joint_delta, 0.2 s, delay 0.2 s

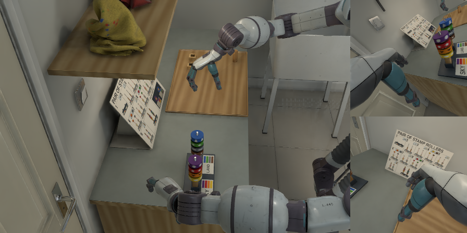R joints 56 43 -45 115 41 -76 55, 681 -118 183, -4 24 -97, 100 5 -2, 85, tips 21 -10 153, 34 96 155, 9 95 154. L joints 64 64 -55 74 119 -48 -61, 765 485 145, 17 -18 -97, -67 70 -25, 119, tips 22 14 152, 30 -130 154, 6 -130 154. Torso joints 527. Base. Camera 601 1229 1225, 12 -73 -67, -99 -12 -4

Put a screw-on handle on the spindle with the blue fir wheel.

R454591532507472493558491t500506500i500494500m500497500 L502501500501499500502500m500500500 B500500500
